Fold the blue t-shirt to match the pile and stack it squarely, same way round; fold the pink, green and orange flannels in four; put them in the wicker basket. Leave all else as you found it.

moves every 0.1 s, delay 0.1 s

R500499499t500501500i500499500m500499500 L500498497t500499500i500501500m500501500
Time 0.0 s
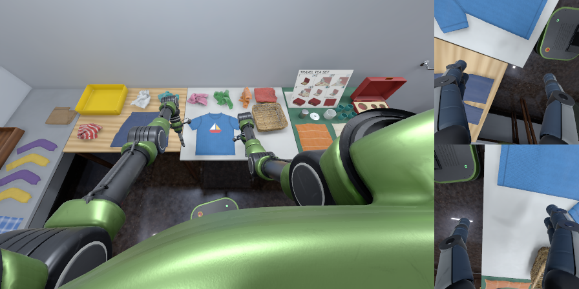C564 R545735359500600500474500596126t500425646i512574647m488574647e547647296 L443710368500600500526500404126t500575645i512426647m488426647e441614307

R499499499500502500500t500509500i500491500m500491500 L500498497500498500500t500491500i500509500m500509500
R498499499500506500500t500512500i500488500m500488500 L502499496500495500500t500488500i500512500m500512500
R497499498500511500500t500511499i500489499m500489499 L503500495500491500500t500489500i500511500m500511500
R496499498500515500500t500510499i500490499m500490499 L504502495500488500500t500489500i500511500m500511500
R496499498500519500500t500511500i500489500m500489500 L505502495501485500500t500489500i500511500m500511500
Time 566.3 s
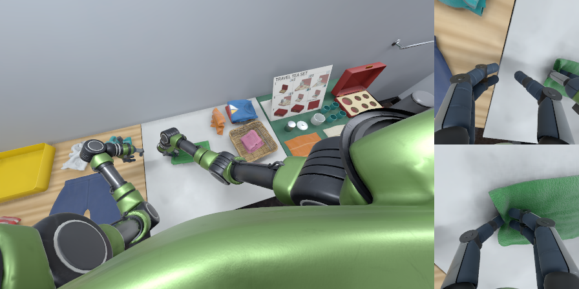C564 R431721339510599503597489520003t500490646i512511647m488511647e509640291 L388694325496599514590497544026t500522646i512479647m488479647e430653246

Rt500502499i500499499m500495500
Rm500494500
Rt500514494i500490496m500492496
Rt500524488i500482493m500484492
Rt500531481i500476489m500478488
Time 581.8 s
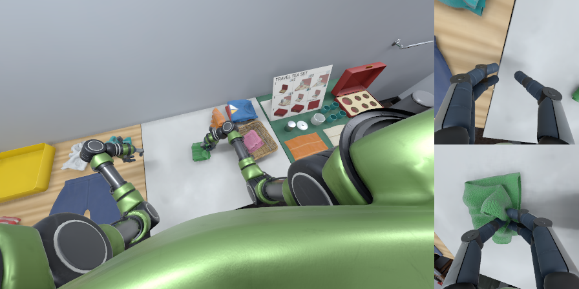C564 R484716347463593493591538517000t500492646i512508647m488506646e546654272 L388694325496599514590497544026t500522646i512479647m488479647e430653245

R501501500498501511500
L501499499
hold
hold
hold
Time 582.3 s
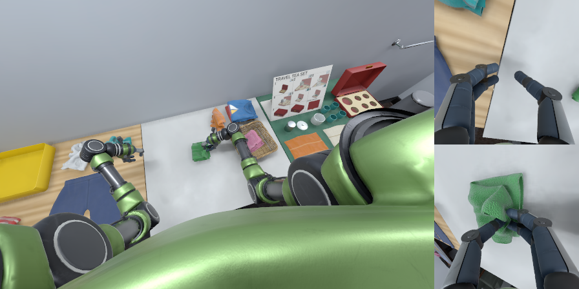C564 R484716347454588492587547515000t500492646i512508647m488506646e546654273 L388694325496599514590497544026t500522646i512479647m488479647e430653245

R501499499
Rt500527483i500478489
R502500499t500518489i500486493m500488494
R502500500t500500497i500502498m500503499
R503500500500500499500t500487500i500513500m500514501
R504500500t500484501i500515501m500516501
R504500500500500498500t500485501i500514501m500514501
R504500500t500494500i500506500m500506500
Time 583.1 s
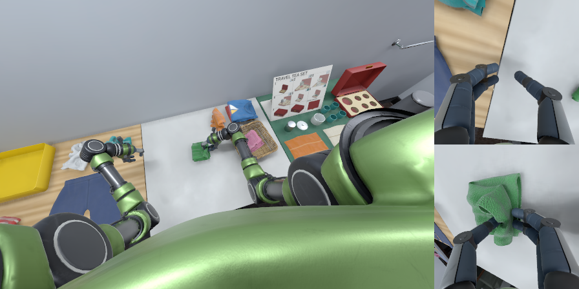C564 R485716347455589492588546515026t500477645i512521647m488521647e547654273 L388694325496599514590497544026t500522646i512479647m488479647e430653245

R504500500501500498500t500499500i500501500
R504500500t500501500
R505500500501500498500
R506500500500500497500
R507500501500500496500
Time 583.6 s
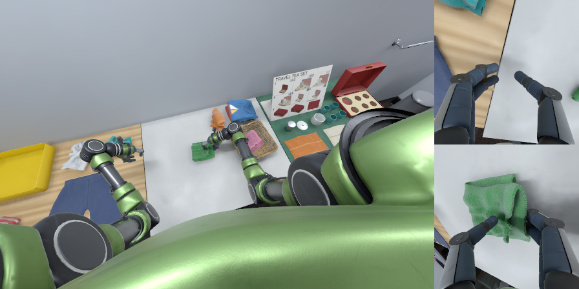C564 R486716347458590493589543516029t500476645i512522646m488522646e547654273 L388694325496599514590497544026t500522646i512479647m488479647e430653245

R508500501501500496500
R508500501501500496500
R508501501501500496500
hold
hold
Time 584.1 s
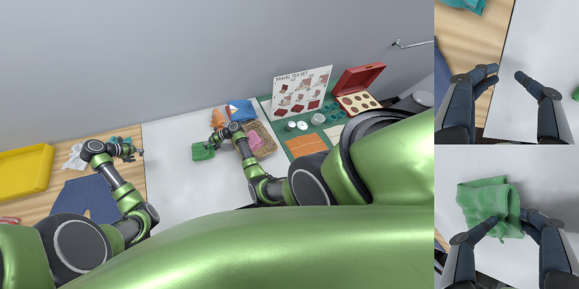C564 R490717348463593494591538516029t500476645i512522646m488522646e547654272 L388694325496599514590497544026t500522646i512479647m488479647e430653245

hold
R501499499
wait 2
R507498500500500499500t500498500i500502500m500502500
R512495502501500497500
R512489502501500495500t500499500m500501500
R507481501502500492500
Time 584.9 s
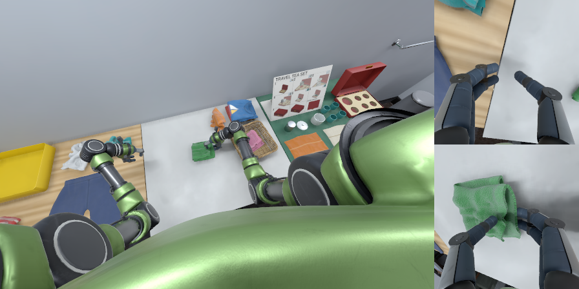C564 R492716349465593494592535516032t500475645i512524647m488524646e547654272 L388694325496599514590497544026t500522646i512479647m488479647e430653245

R499474500502500489500
R493469499502500487500
R486473497502500486500
R480481496503501486500
R472489493503501486500
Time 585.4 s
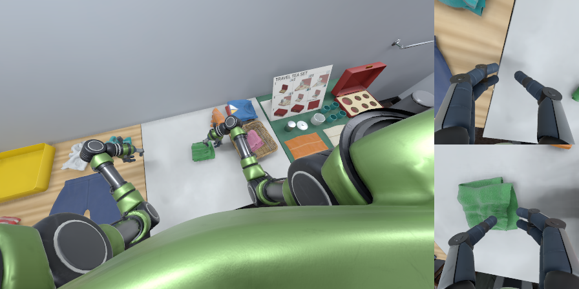C564 R491706349481598496597519517032t500475645i512524647m488524646e546654272 L388694325496599514590497544026t500522646i512479647m488479647e430653245

R466493492503501486500
R461494491502501487500
R459496490502501487500
R461499490502501487500
R465503490502500488500
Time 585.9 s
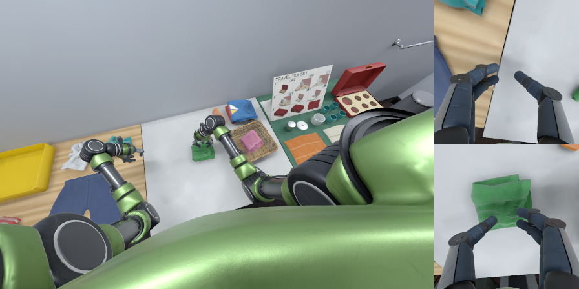C564 R476704346502600500599498516032t500475645i512524647m488524646e538653276 L388694325496599514590497544026t500522646i512479647m488479647e430653245

R470509492502500489500
R475514493502500490500
R481516493502500492500
R486514495502500494500
R492509496
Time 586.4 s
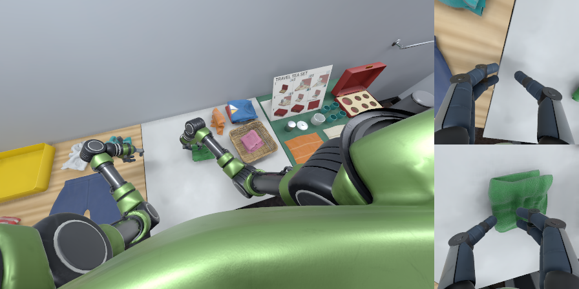C564 R465708343517598503597483515032t500475645i512524647m488524646e531651280 L388694325496599514590497544026t500522646i512479647m488479647e431653245

hold
hold
R501500499
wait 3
R500502500
R500505501
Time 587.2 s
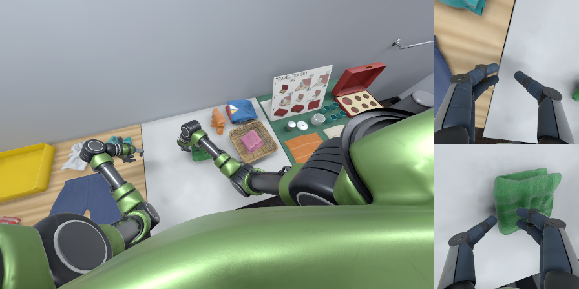C564 R463710342519598503597481515032t500475645i512524647m488524646e530650281 L388694325496599514590497544026t500522646i512479647m488479647e430653245

R499509501
R500512501
R499514501500500500500
R500515500
R500515500
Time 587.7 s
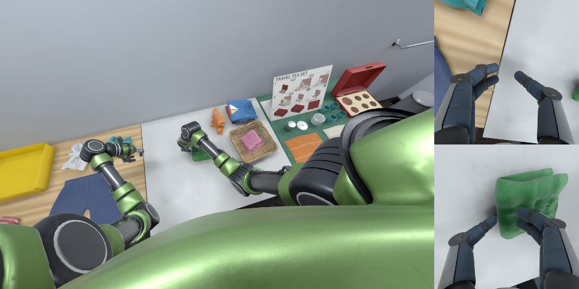C564 R463715343519598503597480515032t500475645i512524647m488524646e529650282 L388694325496599514590497544026t500522646i512479647m488479647e430653245

R501514499
R501512500
R501509500
hold
R501503499
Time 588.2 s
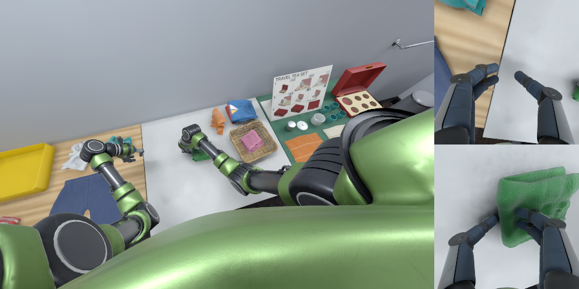C564 R463720343519598503597480515032t500475645i512524646m488524646e528650282 L388694325496599514590497544026t500522646i512479647m488479647e430653245

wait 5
Ri500499501m500500501
Rt500502500i500498500m500498500
R502501500500500499500t500505500i500495500m500495500
R503501500500500498500i500495500
R503501500500500497500t500505500i500495500m500495500
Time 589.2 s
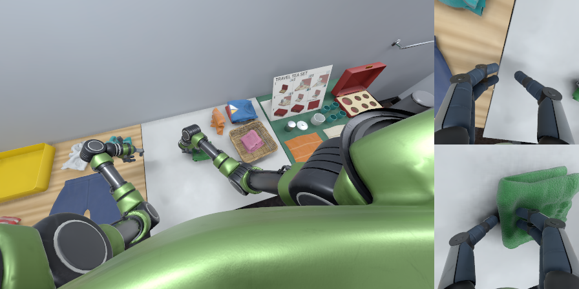C564 R463720343520598503597479515027t500478645i512523647m488522646e528649283 L388694325496599514590497544026t500522646i512479647m488479647e430653245

R503501499501500497500t500505500i500495500m500495500
R502501499501500496500t500505500i500495500m500495500
R502501499501500495500t500505500i500495500m500495500
R502501499501500493500t500505500i500494500m500495500
R503501499501500492500t500505500i500494500m500494500
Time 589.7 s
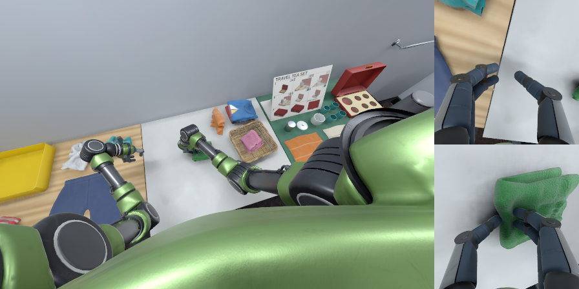C564 R463720343526596504595473515017t500484646i512518647m488518647e526649284 L388694325496599514590497544026t500522646i512479647m488479647e430653245

R503501499501500491500t500506500i500493500m500494500
R503502499502500490500t500506499i500492499m500493499
R502502499501500492500t500507499i500492499m500493499
R502502499501500495500t500501499i500496498m500493499
Rt500505498i500494497m500495498
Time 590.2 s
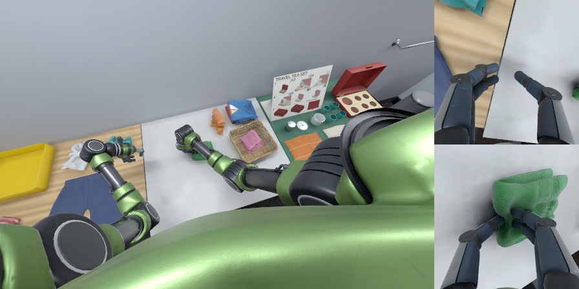C564 R464720343538592506591461514009t500489646i512514648m488515648e522647285 L388694325496599514590497544026t500522646i512479647m488479647e431653245

Rt500516493i500485494m500486495
Rt500525486i500478490m500479490
Rt500528483i500474488m500476488
Rt500526484
hold
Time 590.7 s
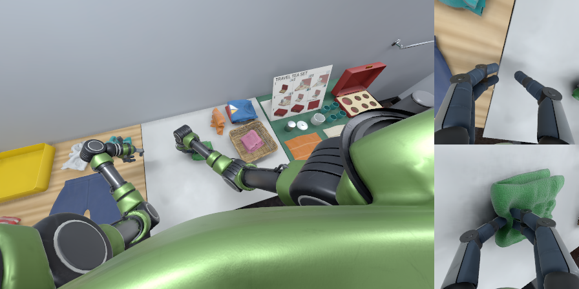C564 R464720343539592506591460514003t500492644i512513647m488513647e521647285 L388694325496599514590497544026t500522646i512479647m488479647e430653245

hold
R503498499500500502500
R505495500499501503500
R507491500499501505500
R509487500499501506500
R511483500499501507500i500476489
R512481500499502507500
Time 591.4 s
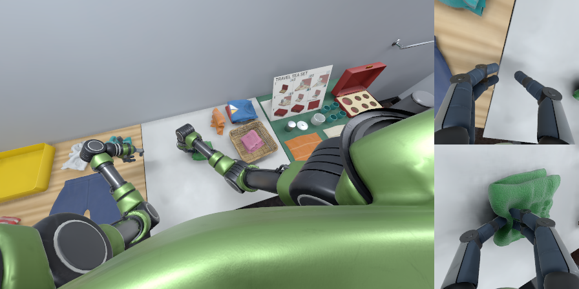C564 R466717343534594505593465514003t500492644i512512647m488512647e526649283 L388694325496599514590497544026t500522646i512479647m488479647e431653245

R512481500499502507500
R513481500499502507500
R512482501499502507500
R512483500499502506500
R510486500499502505500
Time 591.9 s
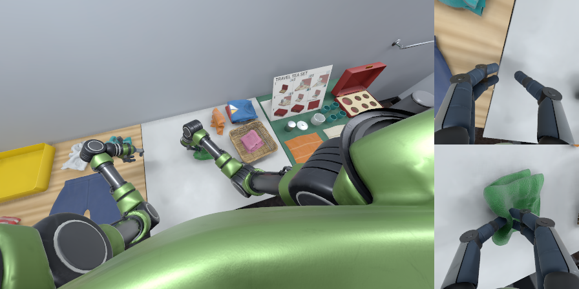C564 R470710344525597503596475511003t500492644i512511647m488512647e532651280 L388694325496599514590497544026t500522646i512479647m488479647e430653245

R507489500
R505493500500501502500
hold
hold
hold
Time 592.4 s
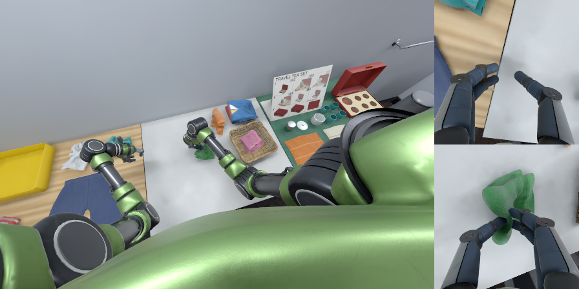C564 R473706344521598502597479510003t500492644i512511647m488512646e534652278 L388694325496599514590497544026t500522646i512479647m488479647e430653245

R503494500500501501500
R507487500500503501500
R512479501500505502500
R516473501500506503500
R519469501500507504500
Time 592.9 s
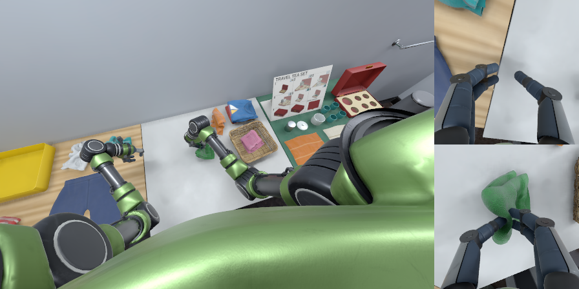C564 R475701344519598502598481506003t500492644i512511647m488512646e536652277 L388694325496599514590497544026t500522646i512479647m488479647e430653245

R521466501500508504500
R523464501500509504500
R525464500500510504500
R526463500500512504500
R527463500500513503500
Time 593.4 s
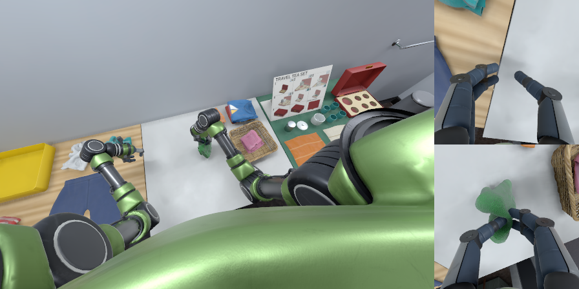C564 R484686345513599500599487492002t500492644i512511647m488512646e540653274 L388694325496599514590497544026t500522646i512479647m488479647e430653245

R528463499500514503500
R529464499500515503500
R530468499500515503500
R531473499500515503500
R533480499501515502500
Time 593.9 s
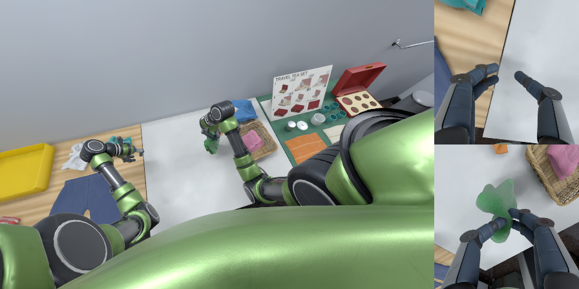C564 R496672345508600498596492472002t500492644i512511647m488512646e544654272 L388694325496599514590497544026t500522646i512479647m488479647e430653245

R534486499501515501500
R537490500501515501500
R539492501501515501500
R541492502501515501500
R542493503501515501500
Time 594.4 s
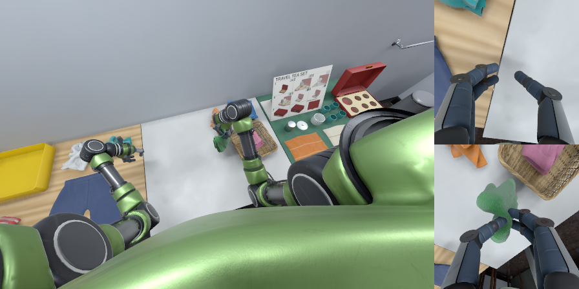C564 R511667345505600498587495452002t500492644i512510647m488511646e547655267 L388694325496599514590497544026t500522646i512479647m488479647e430653245

R544494502500515500500i500478489
R545495502500515500500
R545496502500515500500
R544497502501516500500
R543498502501516501500
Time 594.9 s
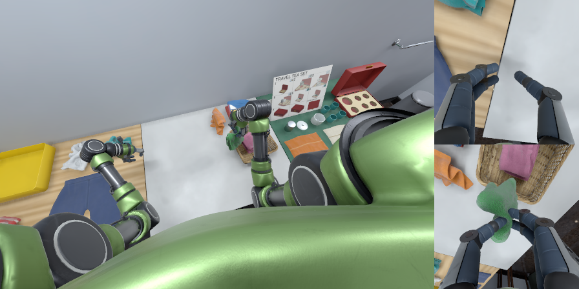C564 R530665346503600497575496434001t500492644i512510647m488511646e549655264 L388694325496599514590497544026t500522646i512479647m488479647e430653245

R543499501501516501500
R543502500501515501500
R542504500501515500500
R541507500502515500500
R541508500502515500500
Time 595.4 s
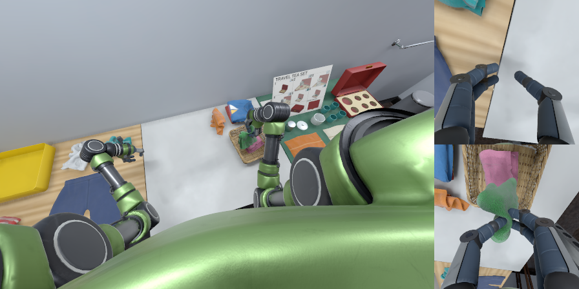C564 R547666347501600498558498419001t500493644i512510647m488511646e550655260 L388694325496599514590497544026t500522646i512479647m488479647e430653245

R539510499502515500500
R536511499501514500500
R530510499501511500500
R524508499501509500500
R515505499
